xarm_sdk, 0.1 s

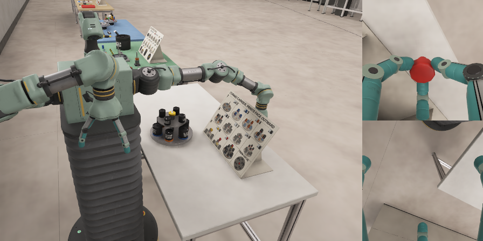R 384 -8 377, 0 0 -100, 0 100 0, 142, tips 0 -82 147, 71 41 147, -71 41 147. L 121 825 68, 0 0 -100, 4 100 0, 28, tips 0 22 146, 19 -11 146, -20 -11 146. Base. Camera 1090 -85 866, -78 36 -52, 39 92 5
right.set_servo_cartesian([383.9, -8.4, 377.3, -179.9, -0.2, 179.9])
right.set_gripper_position(850)
right.move_thumb(0.0, -81.9, 146.7)
right.move_index(70.8, 40.8, 146.7)
right.move_middle(-70.7, 40.8, 146.7)
left.set_servo_cartesian([120.6, 825.3, 67.6, -180.0, 0.1, 177.4])
left.set_gripper_position(169)
left.move_thumb(0.0, 21.7, 146.1)
left.move_index(19.0, -11.2, 146.0)
left.move_middle(-19.6, -11.3, 145.8)
base.move(0.0, 0.0, 0.0)

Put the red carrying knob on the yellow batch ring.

right.set_servo_cartesian([383.9, -8.6, 377.4, -179.9, -0.2, 179.9])
right.move_index(70.7, 40.7, 146.8)
right.move_middle(-70.7, 40.7, 146.8)
left.set_servo_cartesian([120.4, 825.0, 119.8, -179.9, 0.0, 178.9])
left.set_gripper_position(82)
left.move_thumb(0.0, 7.0, 139.2)
left.move_index(1.0, -1.2, 137.0)
left.move_middle(-1.6, -1.3, 136.8)
